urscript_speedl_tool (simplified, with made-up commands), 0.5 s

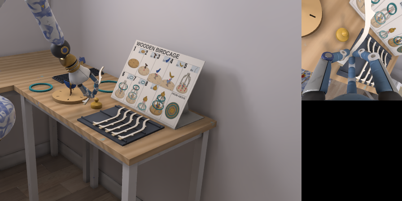R -215 588 1453, 43 84 33, 77 -15 -62, 6, tips 0 -14 146, 8 5 144, -8 5 146. Base. Camera 1478, 2 38 92, 100 -6 0

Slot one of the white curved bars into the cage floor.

speedl(in_tool([0.065, -0.125, 0.008, 0.22, 1.27, 0.03]), a=5)
rq_move(201)
set_thumb([0.000, 0.000, 0.000])
set_index([0.002, -0.002, 0.002])
set_middle([-0.001, -0.002, 0.002])
set_base([0.000, 0.000, 0.000])
